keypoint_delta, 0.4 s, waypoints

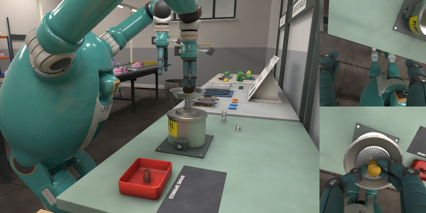R 93 132 802, 0 100 0, 1 0 -100, 17, tips 0 -17 144, 12 17 146, -12 17 146. L 8 94 1020, -1 100 1, -10 0 -99, 126, tips 0 75 146, 12 -74 146, -12 -74 146. Base. Camera 333, 0 24 97, 100 1 0

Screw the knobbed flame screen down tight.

R498499500490501504513501495t500497500i500504500m500503500 L500500500t500500500i500500500m500501500
